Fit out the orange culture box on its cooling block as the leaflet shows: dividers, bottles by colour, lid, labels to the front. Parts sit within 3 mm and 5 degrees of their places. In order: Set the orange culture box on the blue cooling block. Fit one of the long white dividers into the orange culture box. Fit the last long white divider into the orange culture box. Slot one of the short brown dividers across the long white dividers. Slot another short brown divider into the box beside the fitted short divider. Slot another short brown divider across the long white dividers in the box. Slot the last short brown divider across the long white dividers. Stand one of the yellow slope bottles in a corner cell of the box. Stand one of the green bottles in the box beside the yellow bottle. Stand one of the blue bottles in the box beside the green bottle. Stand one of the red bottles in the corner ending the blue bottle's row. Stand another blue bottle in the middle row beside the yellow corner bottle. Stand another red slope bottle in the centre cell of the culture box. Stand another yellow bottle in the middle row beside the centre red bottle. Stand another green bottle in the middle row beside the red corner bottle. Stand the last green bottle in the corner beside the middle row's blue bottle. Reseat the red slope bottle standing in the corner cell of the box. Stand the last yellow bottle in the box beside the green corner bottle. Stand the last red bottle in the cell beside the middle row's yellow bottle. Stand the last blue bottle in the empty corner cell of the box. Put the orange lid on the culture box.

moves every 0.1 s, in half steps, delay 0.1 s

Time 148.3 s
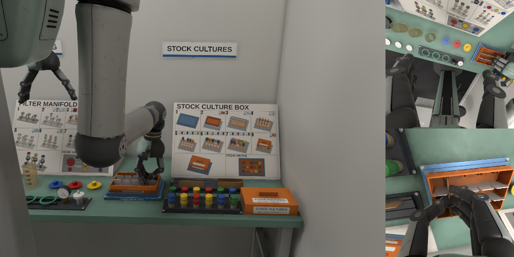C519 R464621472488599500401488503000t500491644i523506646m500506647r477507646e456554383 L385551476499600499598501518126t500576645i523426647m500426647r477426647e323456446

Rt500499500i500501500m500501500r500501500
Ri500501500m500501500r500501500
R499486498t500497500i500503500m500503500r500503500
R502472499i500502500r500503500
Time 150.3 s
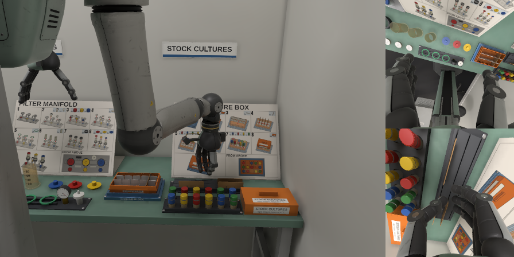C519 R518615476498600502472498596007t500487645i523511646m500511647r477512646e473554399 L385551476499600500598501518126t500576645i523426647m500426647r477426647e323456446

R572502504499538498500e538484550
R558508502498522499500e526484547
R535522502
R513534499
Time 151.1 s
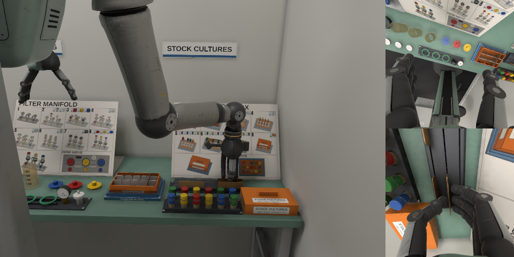C519 R536623478499600499502501600007t500487645i523511646m500511647r477512646e479550413 L385551476499600499598501518126t500576645i523426647m500426647r477426647e323455446

R499498498
hold
hold
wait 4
R497496497500502500500t500503500i500497500m500496499r500498500
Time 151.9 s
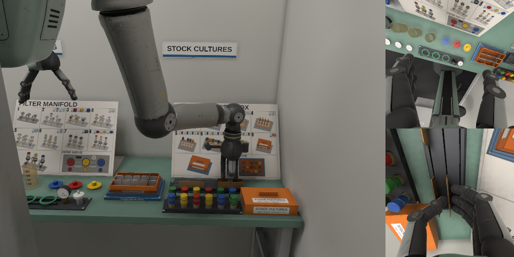C519 R535624478500600500502500600007t500487645i523511646m500511647r477512646e479550413 L385551476499600499598501518126t500576645i523426647m500426647r477426647e323455446

R497496497500504500500t500504500i500496500m500494499r500496500
R499498498m500495500
R499496498t500504500i500495500m500496500r500496500
R498484499t500499500i500496500m500501500r500496500
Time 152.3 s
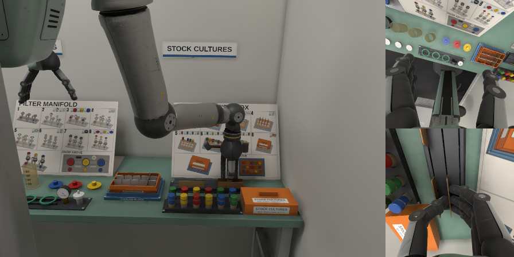C519 R535624478500600499504501600000t500490645i523508646m500507647r477509646e479550413 L385551476499600499598501518126t500576645i523426647m500426647r477426647e323455446

R499468498t500499500r500496500
R499450498t500503498i500500499m500498499r500500499
R496440499t500509497i500499499m500495499r500499499
R486446498t500512495i500497498m500493498r500498498
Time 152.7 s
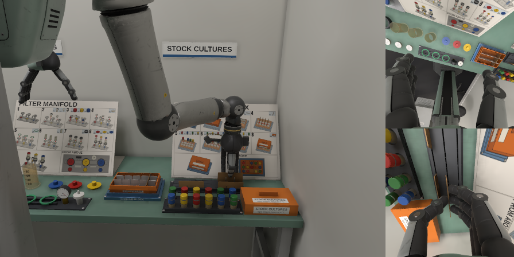C519 R535616478500600500504500600000t500489645i523506646m500507646r477507646e481550411 L385551476499600499598501518126t500576645i523426647m500426647r477426647e323455446

R470460496502496501500i500496498
R441478494501482502500i500495498r500496498
R417492493501468502500
R411496491503456503500
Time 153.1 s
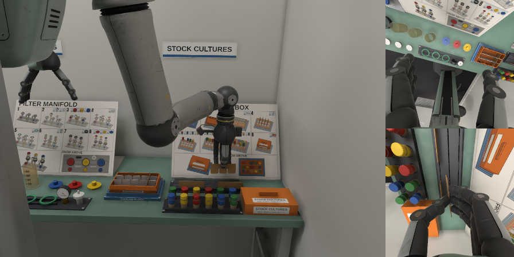C519 R526609477499600500495500600000t500492644i523506646m500506646r477507646e482552404 L385551476499600499598501518126t500576645i523426647m500426647r477426647e323455446

R411498491503446505500
R415498492503440505500
R417500493503440505500
R417498493502440507500
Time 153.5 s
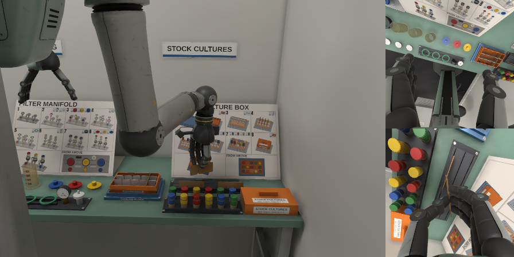C519 R507609476496600502455497589000t500492644i523506646m500506646r477507646e474554396 L385551476499600499598501518126t500576645i523426647m500426647r477426647e323455446

R417498491500440506500
R417498493500440506500e479502486
R417498493500440506500
R417498493500440506500
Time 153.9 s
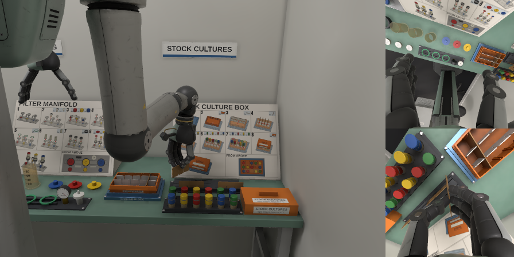C519 R489609475491600499421494561000t500492644i523506646m500506646r477507646e467555391 L385551476499600499598501518126t500576645i523426647m500426647r477426647e324456446

R416498495500440506500
R412498494498442506500t500508496m500493497
R411498491496446505500
R413500492499458504500
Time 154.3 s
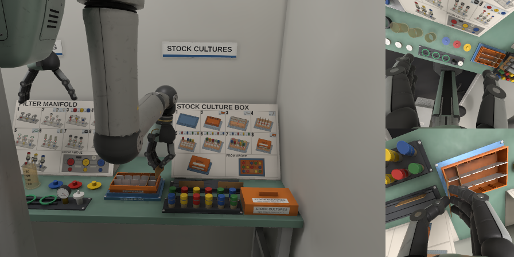C519 R471609473489599494403490520000t500492644i523506646m500506646r477507646e463555388 L385551476499600499598501518126t500576645i523426647m500426647r477426647e324456446

R423500493499474502500
R445506495499488502500
R474510497
R490508497
